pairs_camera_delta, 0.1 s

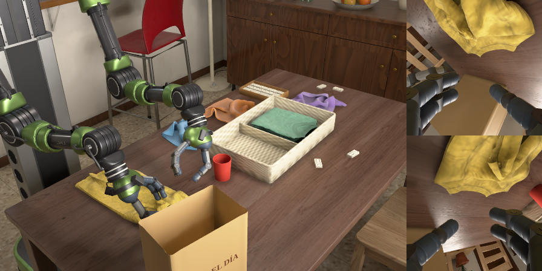R -124 188 1172, 61 52 59, 5 -78 63, 38, tips 0 -28 145, 12 27 146, -12 27 146. L -47 112 1255, -28 92 -28, 90 35 27, 38, tips 0 28 145, 12 -27 147, -12 -27 146. Base. Camera 864, -4 -86 -51

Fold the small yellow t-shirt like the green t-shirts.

R: position x=-2 y=+3 z=+6 rotation rx=-5.7 ry=-10.1 rz=-1.2 grip=-1 thumb thumb_x=+0 thumb_y=+0 thumb_z=+0 index index_x=+0 index_y=+0 index_z=+0 middle middle_x=+0 middle_y=+0 middle_z=+0 | L: position x=-1 y=+10 z=+5 rotation rx=+5.7 ry=+10.9 rz=-2.2 grip=-1 thumb thumb_x=+0 thumb_y=+0 thumb_z=+0 index index_x=+0 index_y=+0 index_z=-1 middle middle_x=+0 middle_y=+0 middle_z=+0 | base forward=+0 left=+0 turn_left=+0.0
